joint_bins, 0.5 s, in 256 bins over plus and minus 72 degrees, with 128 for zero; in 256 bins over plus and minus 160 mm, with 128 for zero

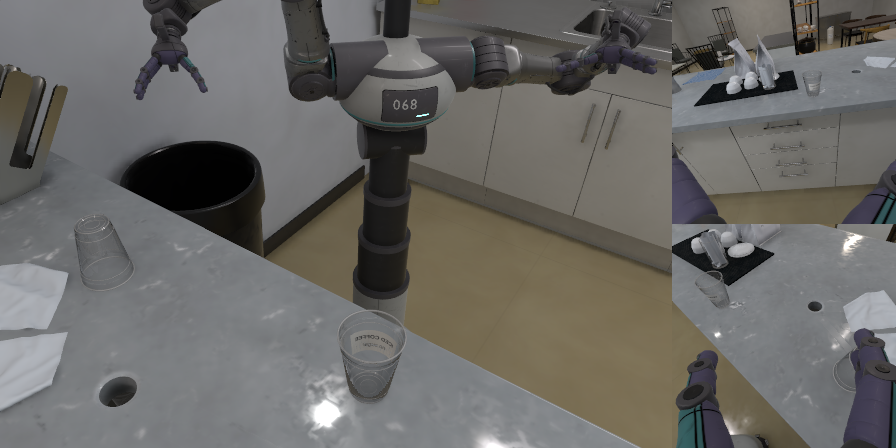R joints 156 2 -94 115 83 -91 -27, 219 -426 297, 87 0 -49, 0 -100 -1, 83, tips 0 -50 96, 8 49 97, -8 49 97. L joints 137 114 85 124 132 56 -130, 262 283 299, 73 -67 -14, -68 -69 -25, 83, tips 0 73 78, 8 -73 80, -8 -73 80. Torso joints 407. Camera 1073 -309 653, -79 14 -60, 17 99 0

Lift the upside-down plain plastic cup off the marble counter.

117 138 138 160 186 143 119 255 128 128 128 128 128 128 128 128 128 128 128 128 128 128 128 128 255 128 128 128 128 128 128 128 128 128 128
